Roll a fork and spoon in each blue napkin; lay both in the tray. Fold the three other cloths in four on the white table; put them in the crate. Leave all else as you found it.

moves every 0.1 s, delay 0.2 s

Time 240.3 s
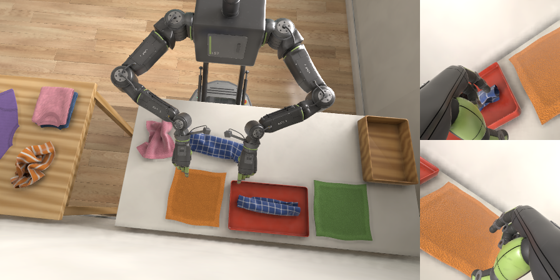C574 R471758295505596474488474404044t515506625i515588626m506543574r490540566l479539560e410710378 L527758287488596476512525596044t515494625i515412625m506456574r490460566l479461559e607713354

R503503533507503499500 L501503529506503499500
R503503533507503499500e495496504 L502504529506503499500
R503503533506503499500 L501504529507503499500
R502502532506503499500 L501504529507503499500e506494503
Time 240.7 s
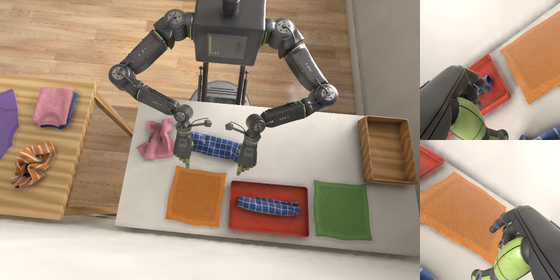C574 R472759307506598481484482403044t515506625i515588626m506543574r490540566l479539560e407710380 L528759298489598484516517597044t515494625i515412625m506456574r490460566l479461559e610712355

R502503533507502499500 L501504528507503499500e506495503
R503503533507502499500 L501504528507503499500
R503506532507503499500 L501507527506503499500
R502509530506503500500 L501511525505503499500
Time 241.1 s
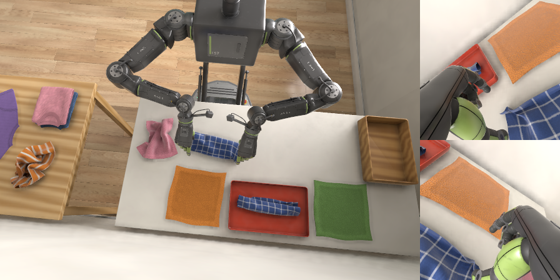C574 R473761323508599491479493402044t515506625i515588626m506543574r490540566l479539560e404710383 L529762312490599496521506598044t515494625i515412625m506456574r490460566l479461559e614711358

R502517524504501500500 L501519519
R501524517 L501524513
R501524509e501511502 L501521507
R501518503e502507500 L500515502
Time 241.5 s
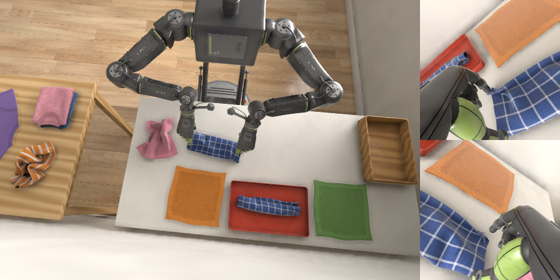C574 R475766334508600497476499403044t515506625i515588626m506543574r490540566l479539560e404712384 L529767320491600502524500597044t515494625i515412625m506456574r490460566l479461559e616713359

R500509501 L500508500
hold
R500499501
hold
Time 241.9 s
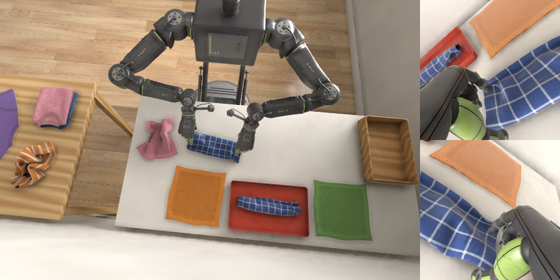C574 R475774336508600498477500403044t515506625i515588626m506543574r490540566l479539560e404716385 L529774322491600502524500597044t515494625i515412625m506456574r490460566l479461559e616717360

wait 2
R500502500500501500500 L500502501
R500508500 L500508501501500500500
R500511500 L499511501
R501510500 L499510501
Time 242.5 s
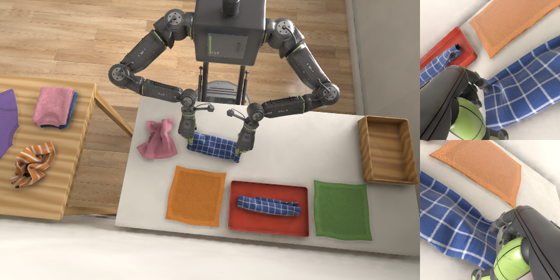C574 R475774336508600498476500403044t515506625i515588626m506543574r490540566l479539560e404716385 L529774322491600502524500597044t515494625i515412625m506456574r490460566l479461559e615717360

R500507501 L500507501
R500504501 L500504501
R500502501 L500502501
L500502501
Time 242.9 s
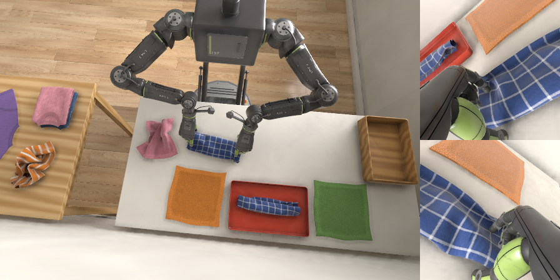C574 R475779335508600498476500403044t515506625i515588626m506543574r490540566l479539560e405719385 L529779322491600503524499597044t515494625i515412625m506456574r490460566l479461559e615720360

L500502501500500499500
hold
hold
hold
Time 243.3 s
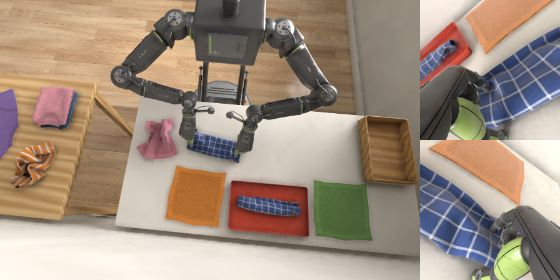C574 R475779335508600497476499403044t515506625i515588626m506543574r490540566l479539560e405719385 L529779322491600502524500597045t515494625i515412625m506456574r490460566l479461559e615720360

hold
Li500501501
Lt501499500
Ri500500499
hold
Rt500504500i500495500 Lt500496500i500502500
Ri500493501 L500502502501500500500
hold
R500501502t500503500 Lt500496500i501502500
